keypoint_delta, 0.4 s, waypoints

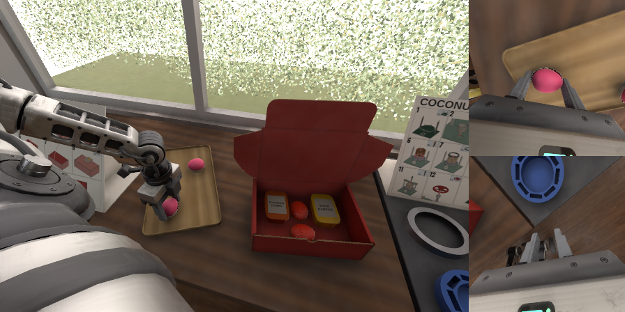R 397 367 7, 11 98 13, 75 0 -66, 31. L -181 484 350, 1 100 0, 33 0 94, 58. Base. Head 42 40. Camera 514, 0 65 76, 100 0 0

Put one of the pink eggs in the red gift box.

R500500500 L520447496504500494498500506 B500500500
